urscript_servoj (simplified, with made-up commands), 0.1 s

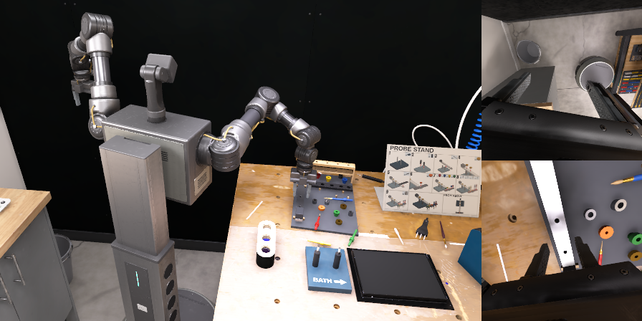R joints 101 -3 114 114 64 0 -32, 406 -478 75, 0 0 -100, 22 -98 0, 48. L joints 160 10 118 116 19 44 132, 309 577 343, 0 0 -100, 0 -100 0, 110. Torso joints 778. Base. Camera -1000 -755 1083, 79 32 -51, 39 -92 2
right: servoj([1.7582, -0.0483, 1.9915, 1.9978, 1.1188, 0.0067, -0.5624])
right: rq_move(144)
left: servoj([2.7852, 0.1782, 2.0564, 2.0164, 0.3285, 0.7737, 2.2958])
left: rq_move(0)
set_torso([0.778])
set_base([0.000, 0.000, 0.0000])

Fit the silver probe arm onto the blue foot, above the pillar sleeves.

right: servoj([1.7418, -0.0475, 2.0025, 1.9859, 1.1147, -0.0091, -0.5517])
left: servoj([2.7849, 0.1796, 2.0561, 2.0151, 0.3288, 0.7740, 2.2955])
set_base([0.000, 0.000, -0.0005])
